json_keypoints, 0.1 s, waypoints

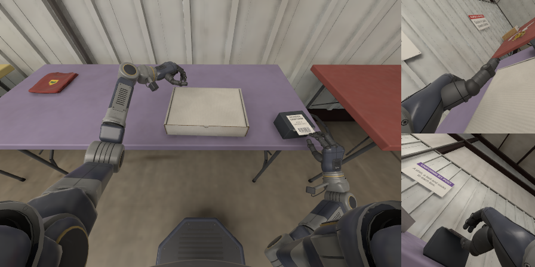R 453 -456 78, 98 13 -18, 18 2 98, 19, tips 15 30 124, 24 64 125, 6 64 125, -10 40 66, -21 40 59. L 726 93 167, 37 -44 -82, -52 63 -57, 0, tips 113 -46 53, 24 -63 124, 3 -57 124, -10 -40 60, -21 -40 54. Base. Camera 108 -1 559, 61 0 -79, 0 -100 0
{"right": {"points": [336.1, -471.4, 99.9, 449.8, -456.7, 59.3, 456.7, -455.9, 97.6], "thumb": [15.3, 30.1, 123.7], "index": [23.6, 63.9, 125.0], "middle": [6.1, 64.2, 124.9], "ring": [-9.7, 40.3, 65.5], "little": [-20.9, 39.5, 59.1]}, "left": {"points": [681.9, 145.5, 265.5, 720.8, 98.8, 161.5, 731.2, 86.2, 173.0], "thumb": [113.1, -46.5, 53.4], "index": [23.8, -63.1, 124.0], "middle": [3.5, -56.9, 123.8], "ring": [-9.7, -40.2, 59.8], "little": [-21.0, -39.5, 54.3]}, "base": [0.0, 0.0, 0.000]}

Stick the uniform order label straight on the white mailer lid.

{"right": {"points": [343.5, -469.3, 102.8, 456.6, -455.9, 61.5, 463.6, -455.2, 94.2], "thumb": [15.0, 30.6, 123.4], "index": [23.5, 63.6, 124.8], "middle": [6.1, 63.8, 124.6], "ring": [-10.2, 40.3, 65.9], "little": [-20.9, 38.5, 59.1]}, "left": {"points": [681.3, 145.1, 266.2, 720.4, 99.1, 162.0, 731.2, 86.7, 173.4], "thumb": [113.8, -45.7, 52.8], "index": [22.9, -62.2, 123.8], "middle": [3.5, -56.8, 123.7], "ring": [-9.8, -40.2, 59.7], "little": [-20.5, -39.5, 54.7]}, "base": [0.3, 0.0, 0.000]}
